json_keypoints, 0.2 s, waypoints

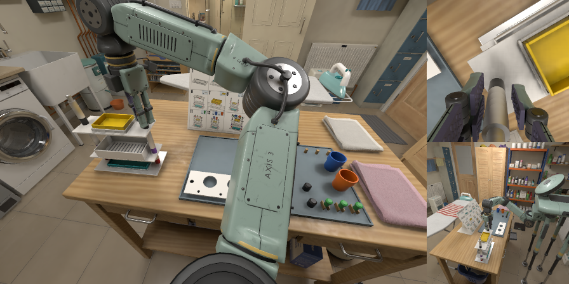R 616 279 215, 0 0 -100, 47 88 0, 29. Base. Head 8 42. Camera 238 12 492, 73 10 -68, 14 -99 0
{"arm": {"points": [616.1, 279.4, 334.8, 604.4, 257.3, 214.9, 627.6, 300.7, 214.7]}, "base": [0.0, 0.0, 0.000], "head": [0.141, 0.741]}

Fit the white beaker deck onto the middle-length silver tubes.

{"arm": {"points": [621.6, 276.6, 336.3, 609.9, 254.5, 216.4, 633.0, 298.0, 216.2]}, "head": [0.142, 0.741]}
